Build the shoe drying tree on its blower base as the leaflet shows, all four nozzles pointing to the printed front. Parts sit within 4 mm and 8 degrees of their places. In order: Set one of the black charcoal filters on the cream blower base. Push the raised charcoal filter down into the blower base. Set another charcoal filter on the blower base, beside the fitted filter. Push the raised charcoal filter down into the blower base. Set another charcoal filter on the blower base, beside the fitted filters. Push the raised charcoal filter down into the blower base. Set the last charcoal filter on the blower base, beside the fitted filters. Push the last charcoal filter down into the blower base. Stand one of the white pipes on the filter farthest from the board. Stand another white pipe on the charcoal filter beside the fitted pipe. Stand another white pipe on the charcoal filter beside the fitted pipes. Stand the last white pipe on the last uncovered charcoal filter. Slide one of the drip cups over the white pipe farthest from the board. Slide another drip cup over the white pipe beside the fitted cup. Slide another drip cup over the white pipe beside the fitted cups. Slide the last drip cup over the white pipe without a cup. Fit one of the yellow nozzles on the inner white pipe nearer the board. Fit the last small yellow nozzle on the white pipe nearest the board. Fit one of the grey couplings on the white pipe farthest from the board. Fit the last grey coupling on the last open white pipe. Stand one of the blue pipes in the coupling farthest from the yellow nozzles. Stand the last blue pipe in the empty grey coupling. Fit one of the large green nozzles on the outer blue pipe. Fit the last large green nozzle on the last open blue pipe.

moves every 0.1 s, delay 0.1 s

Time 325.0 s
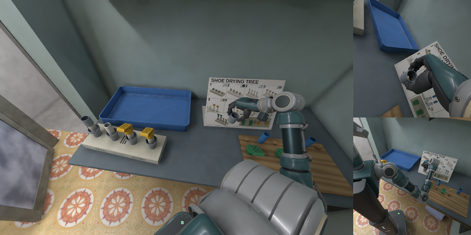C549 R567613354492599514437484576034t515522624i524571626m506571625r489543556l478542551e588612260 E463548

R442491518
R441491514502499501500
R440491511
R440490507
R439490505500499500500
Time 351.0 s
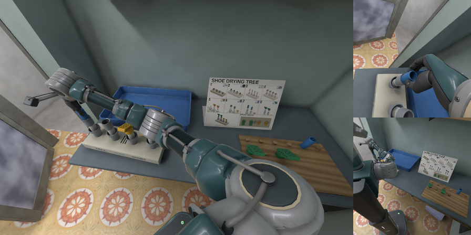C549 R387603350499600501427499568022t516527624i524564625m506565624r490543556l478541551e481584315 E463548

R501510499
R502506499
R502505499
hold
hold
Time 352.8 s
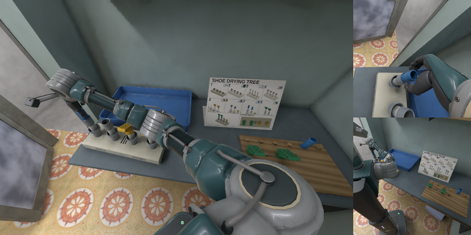C549 R389605350501600500427500568045t515516624i524577625m506577625r490540560l478540555e482584314 E463548

Rr500500502l500500502
Rr500500502l500500502
Rt500501500r500500502
Rr500500502
hold
R500492498
R500479498e497487504
R507467500e501483509
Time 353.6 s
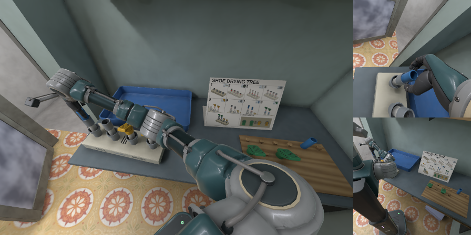C549 R389603350501600500427500568047t515516624i524578625m506578625r490540566l478539559e481582314 E463548

R520462503
R536468506
R550480509
R558495511500501500500e549509523
R560503512499502501500e555511521
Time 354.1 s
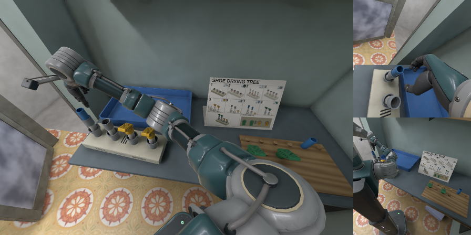C549 R404589353500600501427500568047t515516624i524578625m506578625r490540566l478539559e495582323 E463548

R560507512498503501500e555514515
R559508511498504502500
R559508511498505502500
R559508511498506502500
R560508510497506502500
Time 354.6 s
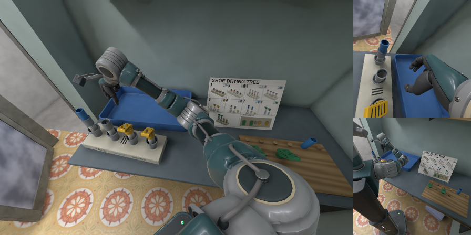C549 R431591358497600499431499573047t515516624i524578625m506578625r490540566l478539559e516588327 E463548

R560508509497506502500
R560508507497506502500
R560508505497506503500
R560508503496506503500
R561508502496506503500
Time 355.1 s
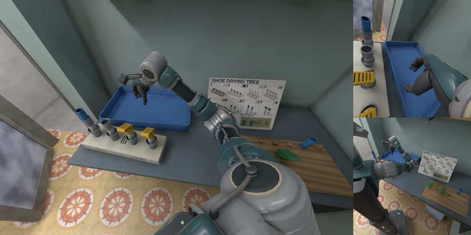C549 R464596363491599494440499580047t515516624i524578625m506578625r490540566l478539559e550594322 E463548

R561508501496507502500
R561509500497507502500
R561509499497507502500
R561508498497507502500
R561508496496507501500
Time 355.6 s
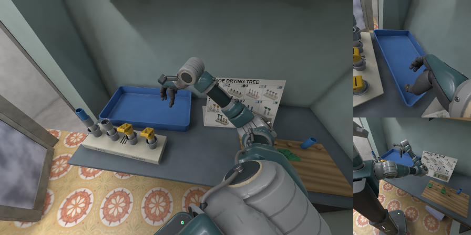C549 R491600363486599490449501586047t515516624i524578625m506578625r490540566l478539559e573592312 E463548

R560509495496507501500
R560509495497507500500e520518461
R561509494498508499500
R562509493498508499500
R562510492498509499500
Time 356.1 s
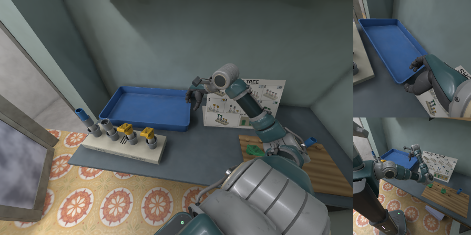C549 R520603362482598488459504591047t515516624i524578625m506578625r490540566l478539559e588596293 E463548

R561510491498509498500
R560510490498509497500
R560510490498509497500
R560510490498510497500
R560510489499511496500
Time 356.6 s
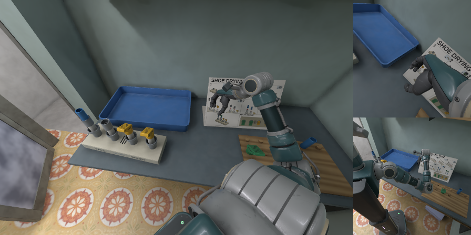C549 R553608358483598488475508596047t515516624i524578625m506578625r490540566l478539559e592605274 E463548

R559509489500511496500
R559509488500510496500
R559509488500510495500
R558509488500511495500
R558509488501512495500
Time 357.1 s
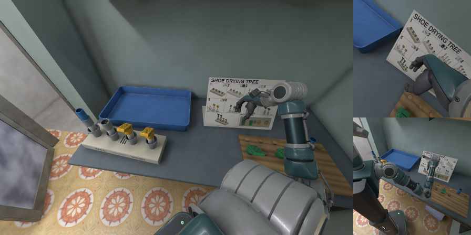C549 R581612354486599490491508599047t515516624i524578625m506578625r490540566l478539559e593607265 E463548

R557509488501512495500
R558508488501511495500
R558508488501511495500
R558508488502511495500
R557508488502511495500
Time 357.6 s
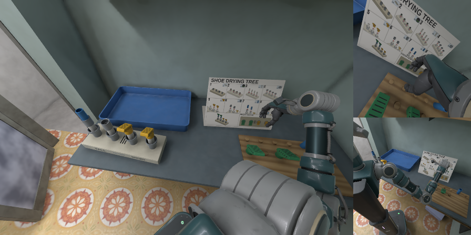C549 R610616348492600494512507599047t515516624i524578625m506578625r490540566l478539559e594606257 E463548

R557508488502511496500
R557508488501511496500
R557508489501510497500
R557508489501508497500
R557508489502507497500
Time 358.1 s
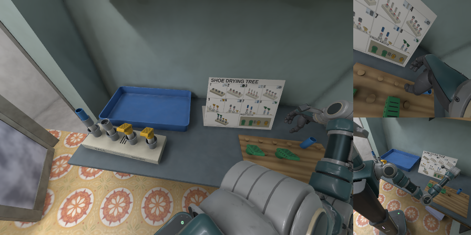C549 R640620343497600498530503595047t515516624i524578625m506578625r490540566l478539559e596603255 E463548

R556508489501505497500
R553507490501504498500
R547508491
R538511493
R525515495
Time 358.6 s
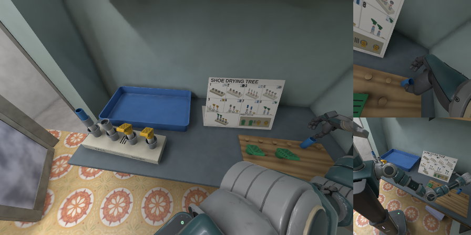C549 R668625338499600500538500592047t515516624i524578625m506578625r490540566l478539559e601595261 E463548

R512518498
R503515500
R499507501
R498501500500501499500
hold
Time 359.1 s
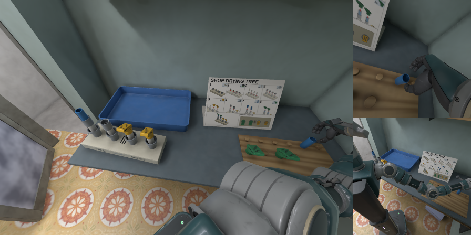C549 R676632337499600500538500593047t515516624i524578625m506578625r490540566l478539559e602592265 E463548

hold
hold
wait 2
R497499501
R496498502
R496498501
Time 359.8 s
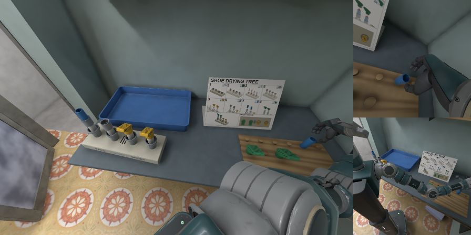C549 R676632337500600500539500592047t515516624i524578625m506578625r490540566l478539559e602592265 E463548

hold
hold
hold
R497509499
R496519498
R496523498
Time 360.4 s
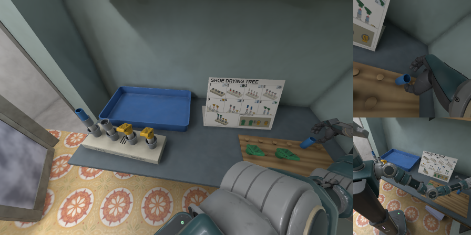C549 R675634337500600500539500592047t515516624i524578625m506578625r490540566l478539559e602593265 E463548

R497517499
R497510499
hold
hold
hold
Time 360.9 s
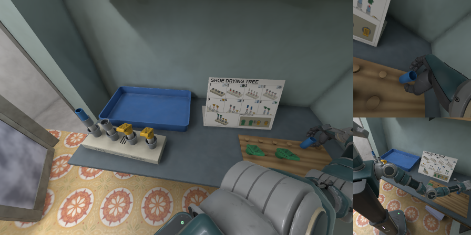C549 R675640336500600500539500592047t515516624i524578625m506578625r490540566l478539559e600595265 E463548

hold
Rt500505500i500495500m500496500
hold
Rm500496501
Rt500504500i500496500m501496500
Ri500496500m501496500
Rt500503500i500496500m500495500
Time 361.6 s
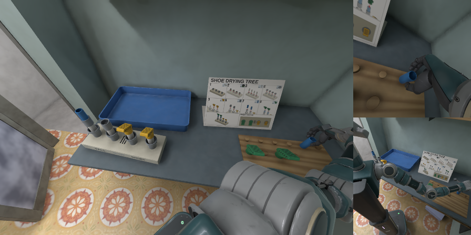C549 R675640336500600500539500592036t515521624i524572625m506573625r490540566l478539559e600595265 E463548

Rt500503500i500496500m500496500
Rt500504500i500496500m500496500
Ri500496500m500495500
Rt500499500i500496500m500501500
Rt500502500i500499500m500499500
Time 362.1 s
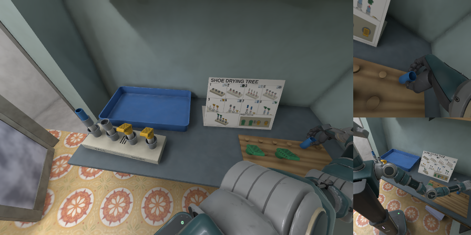C549 R675640336500600500539500592027t515525625i524566625m506567626r490540566l478539559e600595265 E463548

Rt500508498i500498499m500497498r500500499l501500499
Rt501513497i499497499m500494498r500500497l501500497
Rt501510498m500496499
R498495500i499496499m500496499r500500497
R498489500r500500497l500500498
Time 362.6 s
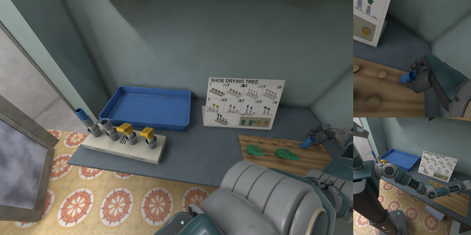C549 R675640336500600500539500592025t515526624i524566625m507567625r490540563l479539557e600595265 E463548

R497481500m499495498l501500498
R495477501r500500497l501501498
R486476505500499500500t500508498l500501498
R472479511r500501497l500500498
R457484516500498500500l500500498
